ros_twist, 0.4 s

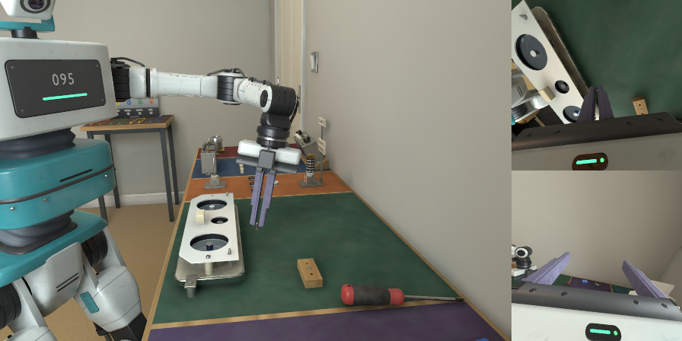R 428 -272 496, 91 41 -7, 42 -90 11, 128. L 479 149 68, -14 -15 -98, 97 18 -17, 8. Base. Camera 737 -504 395, -35 89 -29, 93 36 -3

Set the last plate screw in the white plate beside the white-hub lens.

right_twist: {linear: {x: 0.000, y: 0.000, z: 0.000}, angular: {x: 0.00, y: 0.00, z: 0.00}}
right_gripper: {position: 0.128}
left_twist: {linear: {x: -0.079, y: 0.060, z: 0.026}, angular: {x: -0.19, y: -0.20, z: -1.12}}
left_gripper: {position: 0.000}
cmd_vel: {linear: {x: 0.000, y: 0.000}, angular: {z: 0.000}}
